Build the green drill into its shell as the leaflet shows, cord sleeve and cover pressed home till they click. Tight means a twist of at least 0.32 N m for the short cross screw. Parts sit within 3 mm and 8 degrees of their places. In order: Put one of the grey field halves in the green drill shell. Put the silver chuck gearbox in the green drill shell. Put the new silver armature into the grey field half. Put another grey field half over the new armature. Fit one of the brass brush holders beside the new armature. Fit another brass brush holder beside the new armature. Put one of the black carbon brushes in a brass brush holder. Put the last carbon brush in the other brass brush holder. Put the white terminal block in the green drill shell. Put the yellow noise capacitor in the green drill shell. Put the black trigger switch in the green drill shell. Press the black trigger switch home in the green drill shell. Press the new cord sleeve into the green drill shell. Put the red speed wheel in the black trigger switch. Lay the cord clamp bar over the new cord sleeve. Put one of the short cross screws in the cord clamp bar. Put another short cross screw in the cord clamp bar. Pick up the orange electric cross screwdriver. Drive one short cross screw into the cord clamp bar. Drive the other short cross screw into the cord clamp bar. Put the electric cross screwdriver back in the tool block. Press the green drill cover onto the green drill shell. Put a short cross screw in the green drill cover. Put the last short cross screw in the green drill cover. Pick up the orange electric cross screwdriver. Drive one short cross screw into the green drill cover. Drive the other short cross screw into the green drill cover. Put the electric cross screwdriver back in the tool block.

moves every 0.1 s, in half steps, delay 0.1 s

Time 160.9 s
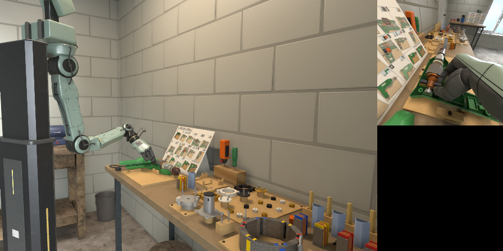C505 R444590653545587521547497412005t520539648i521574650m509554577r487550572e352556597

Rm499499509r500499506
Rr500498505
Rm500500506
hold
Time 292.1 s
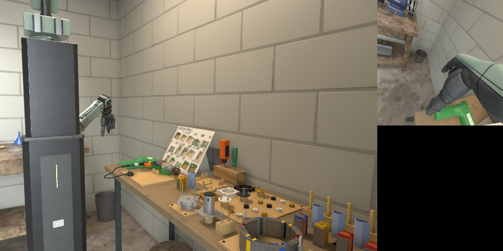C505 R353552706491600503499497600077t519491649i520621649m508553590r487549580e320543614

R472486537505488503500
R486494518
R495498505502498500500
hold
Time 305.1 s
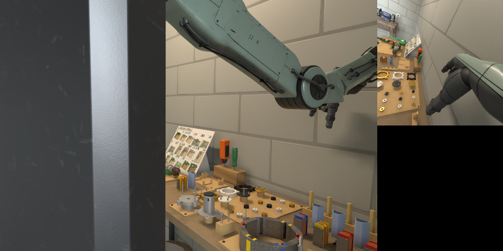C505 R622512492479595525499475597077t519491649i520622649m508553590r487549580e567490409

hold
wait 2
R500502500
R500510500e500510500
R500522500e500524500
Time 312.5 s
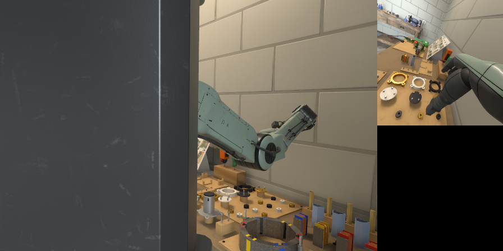C505 R572556529472594517471475592077t519491649i520622649m508553590r487549580e544532433

B500500566
B500500567
B500500568
B500500568
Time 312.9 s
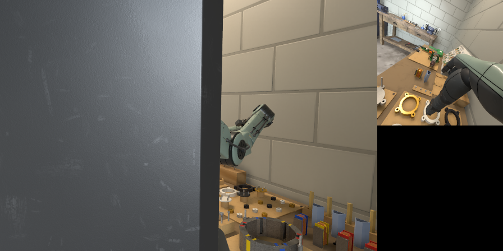C505 R534556544469594511453475584077t519491649i520622649m508553590r487549580e526532444

B500500566
B500500564
B500500562
B500500559
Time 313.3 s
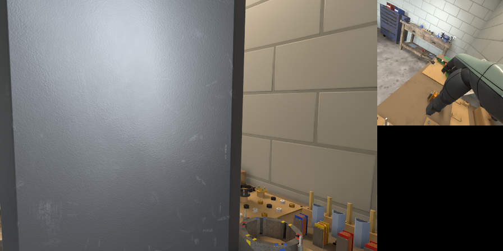C505 R493556551467594504436475573077t519491649i520622649m508553590r487549580e505532452

B500500555
B500500551
B500500546
R502500500 B500500541
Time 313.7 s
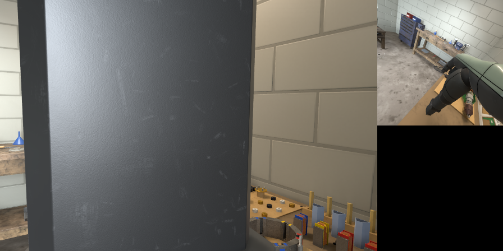C505 R457556550467594499425475561077t519491649i520622649m508553590r487549580e487532455

B500500536
B500500530
B500500523
R502498500 B500500516
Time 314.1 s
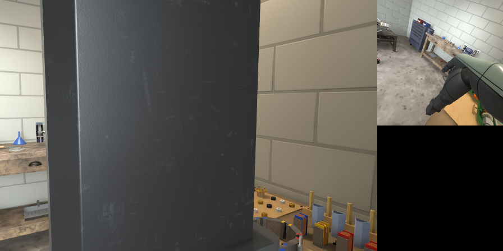C505 R435556547468594495418475552077t519491649i520622649m508553590r487549580e475532455

R504500501 B500500510
B501500504
B509500500
B522500499
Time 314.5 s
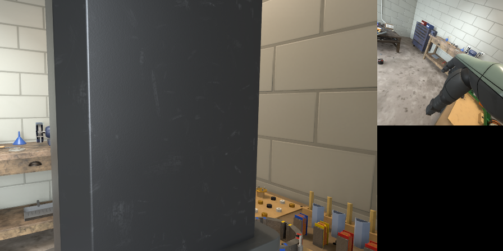C505 R428556545468594494417475549077t519491649i520622649m508553590r487549580e471532455

R497502504 B535500500
B544500500
B549500500
B548500500
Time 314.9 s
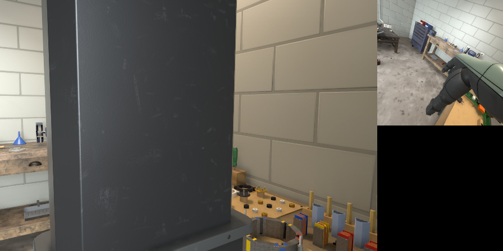C505 R421555557468594494417474549077t519491649i520622649m508553590r487549580e464532467

B542500500
B531500500
B518500500
B506500499
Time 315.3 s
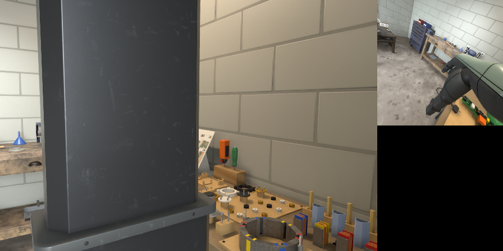C505 R410556573468594493417475549077t519491649i520622649m508553590r487549580e454532482

B500500495
B498500488
B499500481
B500500474
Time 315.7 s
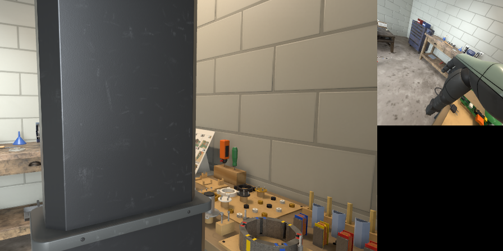C505 R413555574468594494417475550077t519491649i520622649m508553590r487549580e455532483

R502502502 B501500468
B500500462
B500500457
R502498498 B500500452
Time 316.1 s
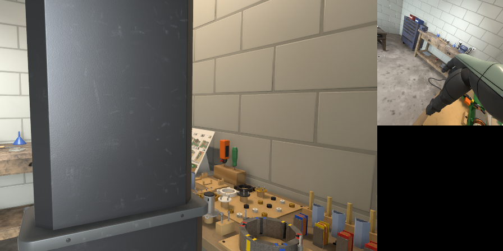C505 R432556578467594497423475558077t519491649i520622649m508553590r487549580e465532483

B500500447
B500500444
B500500440
B500500437
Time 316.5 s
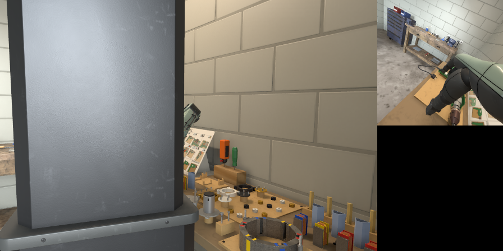C505 R465556580467594503433475570077t519491649i520622649m508553590r487549580e482532481

B500500435
R502500500 B500500434
B500500433
B500500433
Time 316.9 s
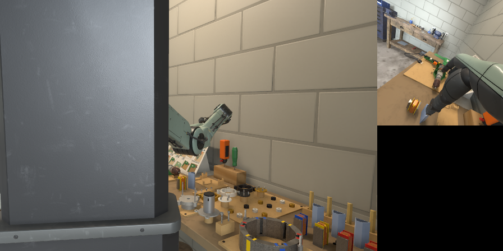C505 R505556574468594509448475582077t519491649i520622649m508553590r487549580e502531475

B500500433
B500500434
B500500437
B500500439
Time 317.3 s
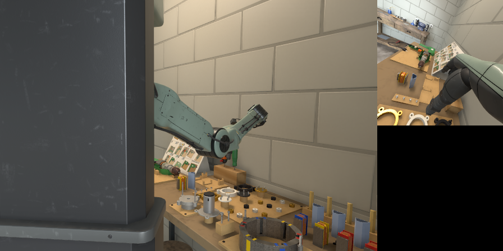C505 R546556561471594515466475591077t519491649i520622649m508553590r487549580e522531464

B500500442
R498500500 B500500446
B500500450
B500500455
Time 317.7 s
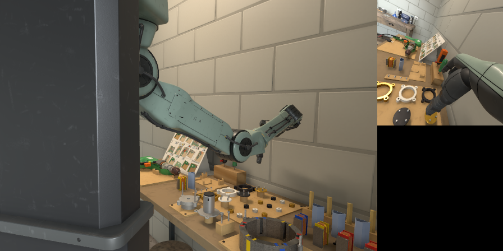C505 R577556542474594521483475595077t519491649i520622649m508553590r487549580e536531451

B500500461
R498500502 B500500466
B500500471
B500500478
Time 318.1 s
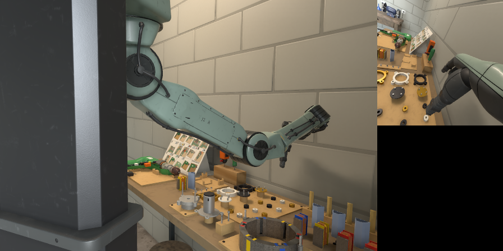C505 R597556526477594524495475597077t519491649i520622649m508553590r487549580e545532441

R498500502 B500500485
R497500504 B500500492
hold
hold
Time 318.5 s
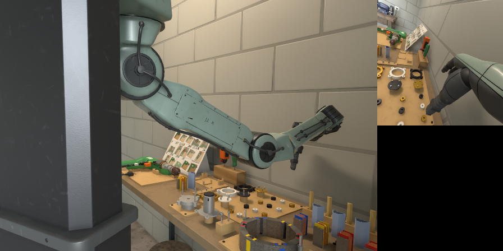C505 R604556519478594525500475597077t519491649i520622649m508553590r487549580e548532437

hold
hold
R504502491502510498500
R508506481505522495500
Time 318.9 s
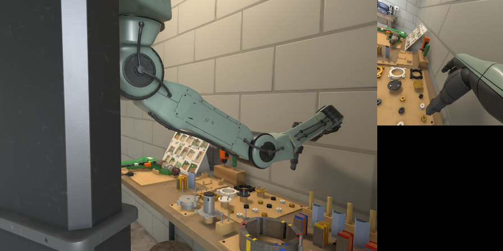C505 R604556520478594525500475597077t519491649i520622649m508553590r487549580e548532437

R509510475508530493500
R510510471508532493500
R512510470508534493500
R514510470506536491500
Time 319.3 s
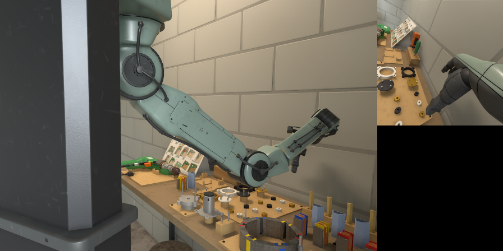C505 R607557515488594533518470593077t519491649i520622649m508553590r487549580e541545431

R512512472506536491500
R510512471506534491500
R512510472504534489500
R514510474504534489500
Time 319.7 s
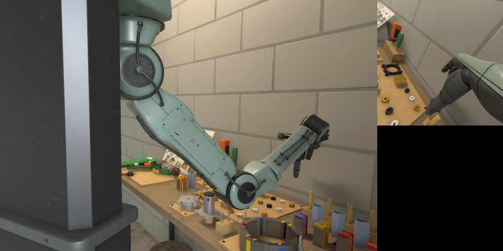C505 R610560509504592539541463584077t519491649i520622649m508553590r487549580e531558425

R512512474502534490500
R512512474502536490500
R512510474502536488500
R512512474500534488500
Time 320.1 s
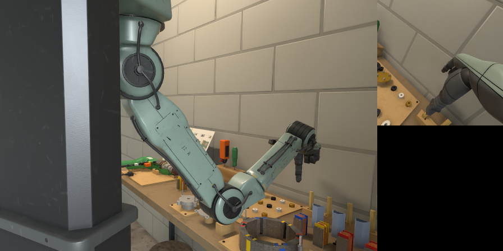C505 R614562503522590538559457569077t519491649i520622649m508553590r487549580e522566422

R514512474500534488500
R513512476499536487500
R513512476499536487500
R513512476497536487500
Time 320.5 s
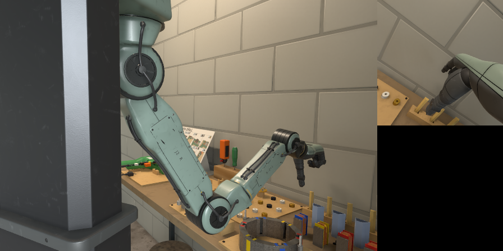C505 R618564496539587530571451551077t519491649i520622649m508553590r487549580e513571421

R513512476496536489500
R515514477496536489500
R517514477494536489500
R515514477494536491500
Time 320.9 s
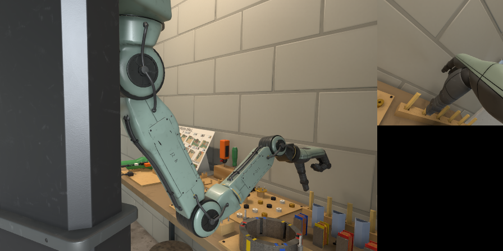C505 R622566490553583516577445531077t519491649i520622649m508553590r487549580e507574422

R515512479494536491500
R515512477492536490500
R517514477492536490500
R519514477492536490500
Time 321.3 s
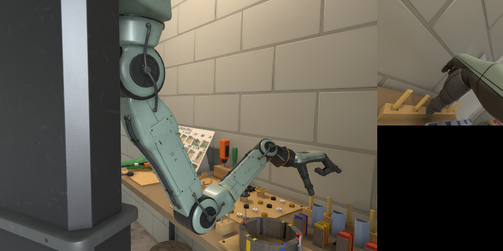C505 R625569484561579497579440512077t519491649i520622649m508553590r487549580e506573426

R519512477489536492500
R517512477489536494500
R517512477489536494500
R519512477489534494500
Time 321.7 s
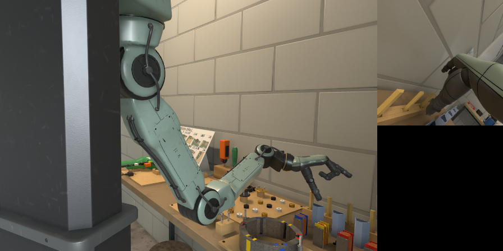C505 R629571477562574476576435495077t519491649i520622649m508553590r487549580e509570432

R516510481491530496500
R513508484493524496500
R508504491496514497500
hold
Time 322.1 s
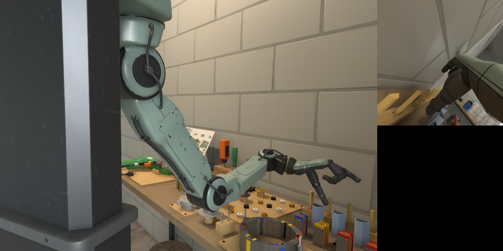C505 R633573472558569457570431483077t519491649i520622649m508553590r487549580e515563439

hold
hold
R500500500
hold
hold
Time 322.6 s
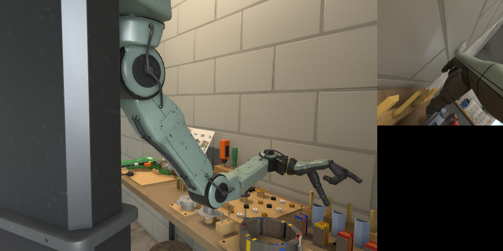C505 R633574472557569456570431481077t519491649i520622649m508553590r487549580e516562440

R500514498
R500530498498500502500
R500546500
R500554502
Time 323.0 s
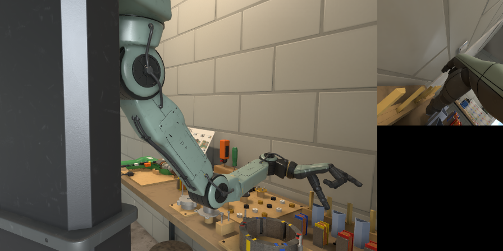C505 R633578471557569455570431482077t519491649i520622649m508553590r487549580e515562439

R498552500
R498544500
R500532500
R500522500
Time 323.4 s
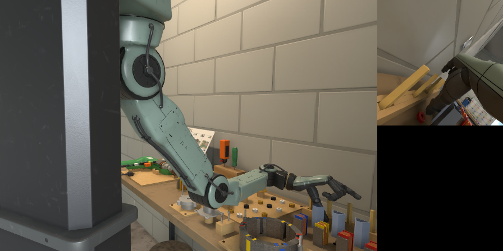C505 R633589471557569455570431482077t519491649i520622649m508553590r487549580e515562439

R500514500
R500512500
hold
hold
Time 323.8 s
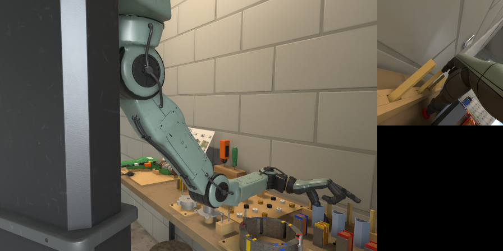C505 R633591472557569455570431482075t518493649i520622649m508553590r487549580e516562440

Rt503496499
hold
Rt504495499
hold
R500506500t504494499
R496506511
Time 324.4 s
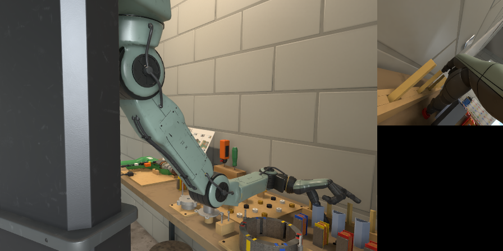C505 R633591472556569455570431482075t518493649i520622649m508553590r487549580e516562440

R493506523t505493498
R491506525
R488504520t505492498
R486506518
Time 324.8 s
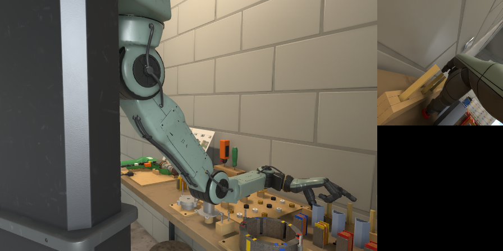C505 R631591476556569455570431482075t519493649i520622649m508553590r487549580e516560442

R486506518t504492498
R484506517
R482506517
R481508514
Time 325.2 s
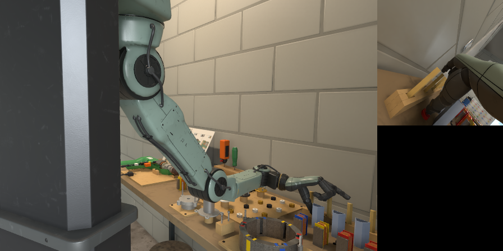C505 R628591480556569455570431482076t520492649i520622649m508553590r487549580e515560444

R480508510502500500500
R483510505503502507500
R486512499505504513500
R493514496508506518500t504493497
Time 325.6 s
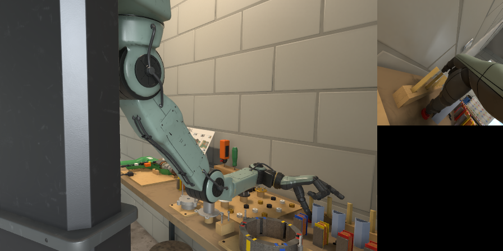C505 R624591482553572456573434480076t520492649i520622649m508553590r487549580e513560445

R495514495510508520500t503494497
R489512492507516514500t503495498
R483508492502524502500t503498500
R483506494500524500500t503500500
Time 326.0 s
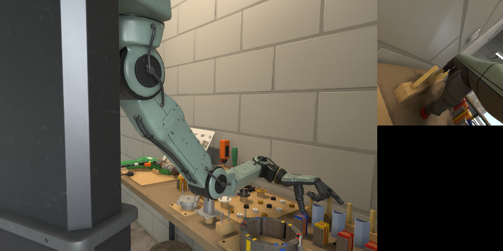C505 R622593480540581457577445469077t521491647i520622649m508553590r487549580e515558446

R482506496500518500500t504501501
R480506500498510500500t503502501
R477504501t501501501
R473504501t500499500
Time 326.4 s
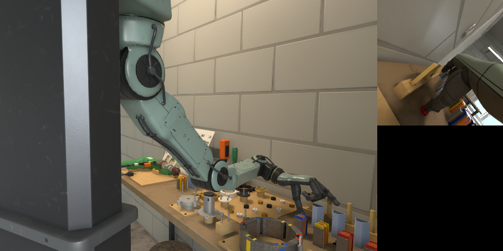C505 R617593480536580452574444461071t523497649i520622649m508553590r487549580e517554451

R473504501t499498499
R482504498
Rt499497499
Rt499498499
